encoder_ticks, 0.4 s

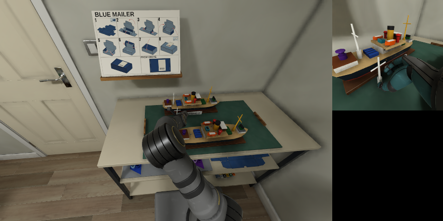R joints -56 43 -55 114 13 -6 88, 594 24 49, 60 30 -74, 45 -89 0, 30, tips 13 18 105, 18 60 105, 4 61 105. Torso joints 468. Base. Head -5 44. Camera 22 153 644, 72 -6 -69, -8 -100 0
1414,2534,1427,3348,2191,1979,3054,30,13,18,105,18,60,105,4,61,105,468,0,0,2048,1995,2543

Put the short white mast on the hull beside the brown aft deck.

1402,2562,1417,3334,2212,1995,3067,30,13,18,105,18,60,105,4,61,105,467,0,0,2048,1994,2543
